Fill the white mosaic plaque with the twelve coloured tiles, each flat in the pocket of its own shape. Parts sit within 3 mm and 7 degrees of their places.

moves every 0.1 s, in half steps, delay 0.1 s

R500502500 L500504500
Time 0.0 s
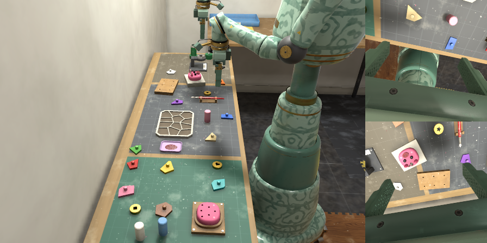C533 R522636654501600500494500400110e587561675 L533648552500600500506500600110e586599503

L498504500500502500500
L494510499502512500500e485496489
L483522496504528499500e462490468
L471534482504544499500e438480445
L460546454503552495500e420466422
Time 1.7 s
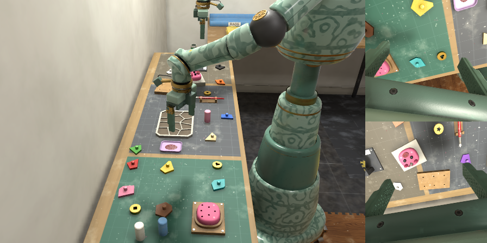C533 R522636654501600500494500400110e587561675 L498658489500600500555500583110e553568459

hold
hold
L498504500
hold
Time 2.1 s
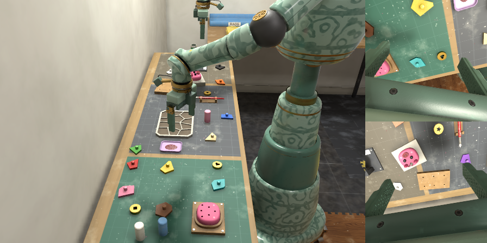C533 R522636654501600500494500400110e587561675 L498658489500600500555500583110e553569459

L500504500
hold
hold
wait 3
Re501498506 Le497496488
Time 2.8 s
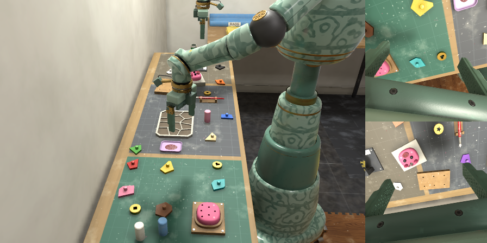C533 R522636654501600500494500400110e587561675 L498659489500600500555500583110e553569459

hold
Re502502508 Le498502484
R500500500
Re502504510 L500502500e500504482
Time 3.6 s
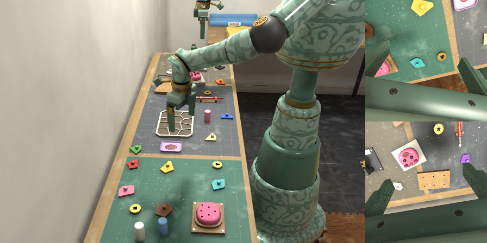C533 R522636654501600500494500400110e588565677 L498659489500600500555500583110e553572455

Re502510510 Le497508480
Re500512510 Le499510480
Re500512510 L500500500e499512478
Re501514512 Le499512478
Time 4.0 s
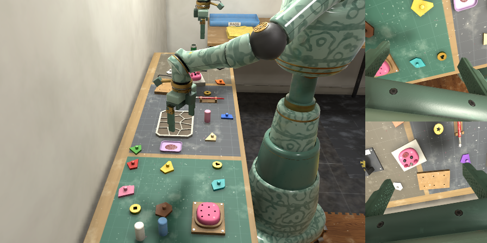C533 R522636654501600500494500400110e588568679 L498658489500600500555500583110e553575452

R500500500e500514510 Le497512480
Re500516510 Le497514480
Re500516510 Le497516480
Re500518510 Le497516480
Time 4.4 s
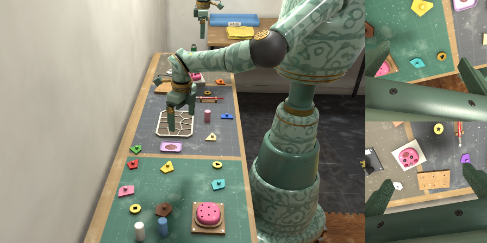C533 R522636654501600500494500400110e588573681 L498658489500600500555500583110e553580448

Re500518510 Le495514481
Re500520510 Le495516481
Re500522510 Le496518482
R502502500e498520509 Le496518482
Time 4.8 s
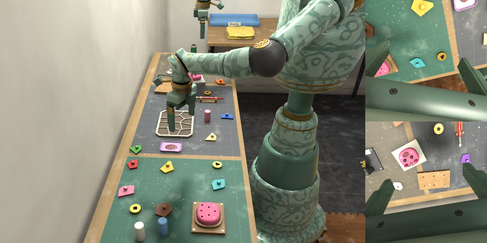C533 R522636654501600500495500400110e588578682 L498658489500600500555500583110e552584445

Re498520509 Le496518482
Re498522509 Le496518484
Re497522507 L502502500e496516484
Re497520507 Le495516487
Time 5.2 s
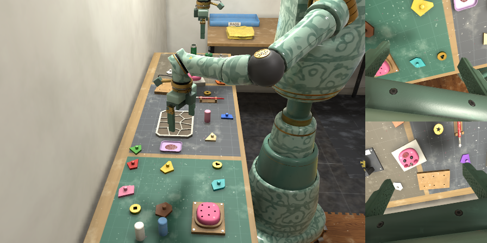C533 R522636654501600500494500400110e588583684 L498658489500600500555500583110e551589442

Re496522507 Le495516487
Re495522505 Le495518487
Re495522505 Le495518489
Re495520505 Le493514489
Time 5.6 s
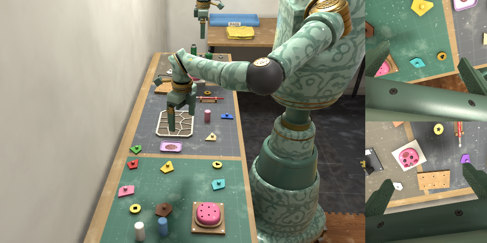C533 R522636654501600500494500400110e587589685 L498658489500600500555500583110e550594440

R502504500500500500500e495522505 Le493516489
R502504500e493524506 Le493518489
Re493524504 Le493518489
Re491522504 Le493516489
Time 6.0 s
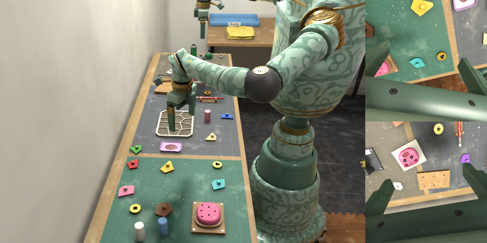C533 R522636654501600500494500400110e586594686 L498658489500600500555500583110e549599437

Re491522504 Le492516492
R502504500e490524502 Le492518492
Re490522502 L502502500e492516492
Re488522503 Le492516492
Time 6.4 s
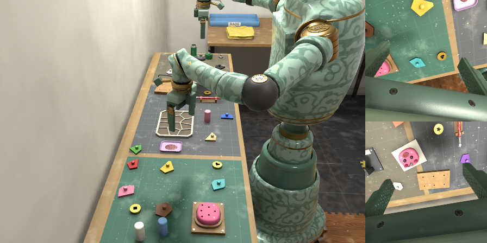C533 R522636654501600500494500400110e584600687 L498658489500600500555500584110e548604436

Re488524503 Le490518494
Re488522503 L500504500e490518494
Re488522503 Le490516494
R502506500e486522501 Le490518494
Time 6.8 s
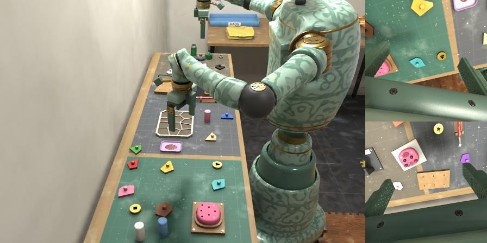C533 R522636654501600500494500400110e582605687 L498658489500600500555500584110e546609434

Re486520501 Le491516496
Re488516501 Le491512496
Re488514501 L502504500e493510496
Re490512500 Le493508497
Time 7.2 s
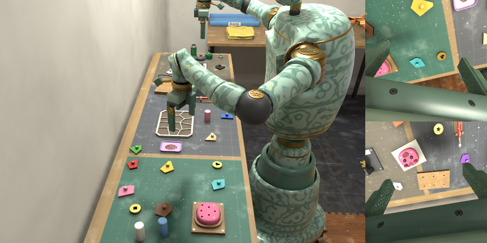C533 R522636654501600500494500400110e580610687 L498658489500600500555500583110e544613433

Re492508500 Le493508497
Re494500501 Le494506499
Re498496500 Le494506499
R502506500e500490500 Le494504499
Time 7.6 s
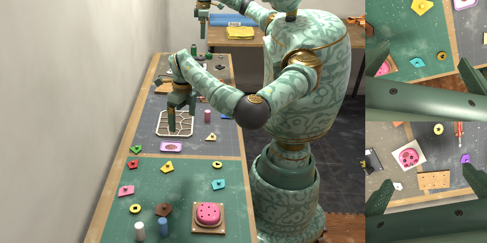C533 R522636654501600500494500400110e579612688 L498658489500600500555500584110e543616433

Re502488501 Le494502499
hold
Re502488500 L500504500e496500501
Re501488498 Le496500501
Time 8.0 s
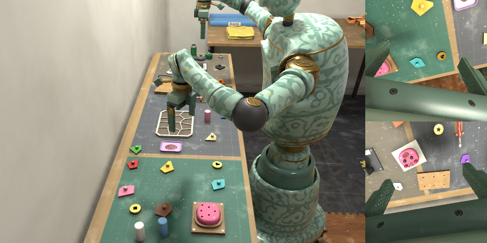C533 R522636654501600500494500400110e580610688 L498658489500600500555500584110e543617433

R500506500 L502506500
hold
hold
hold
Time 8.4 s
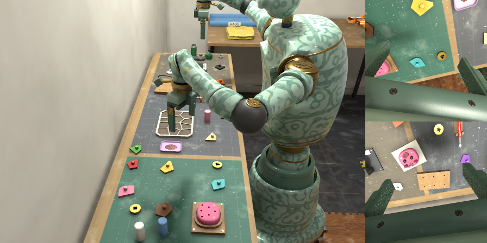C533 R522636654501600500494500400110e580610688 L498659489500600500555500584110e542618433

hold
R500506498500500500460 L502506500500500500460
R497514486500500500460 L511514493500500500460
R491524469500498500460 L523526484500500500460
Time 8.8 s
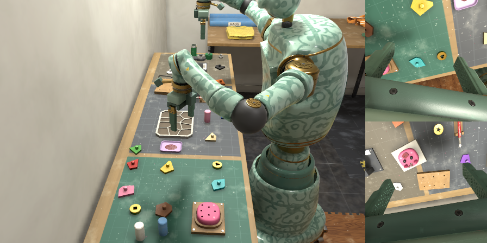C533 R522637653501600499494500400080e579610688 L499660488500600500555500584070e543618432

R484542442500496500460 L540546470500500500460
R485560417500492500460 L558564460500500500469
R493572399500478500460 L573578450
R503578388500464502500 L580586447
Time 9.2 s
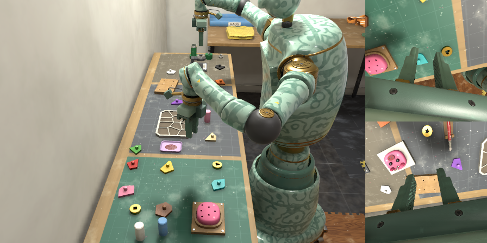C533 R519648637501600500502500400025e570612685 L510671480500600500555500584026e555623424

R515580388500456502500 L580592447
R528582389498450500500 L577594449
R542582390498446500500 L568594456
R551582394498446500500 L555586465
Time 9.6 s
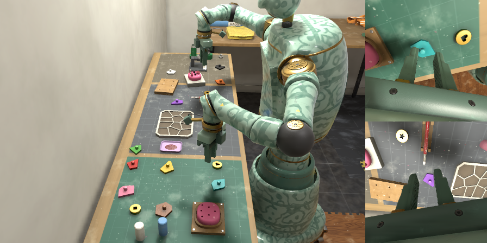C533 R524664614501600501536500407025e557619678 L526690470500600500555500583026e573625417

R560582398500446500500 L536568477500502500500
R564582405500448500500 L518546488
R570584412500448500500 L505524495
R573588415498448500500 L503512497
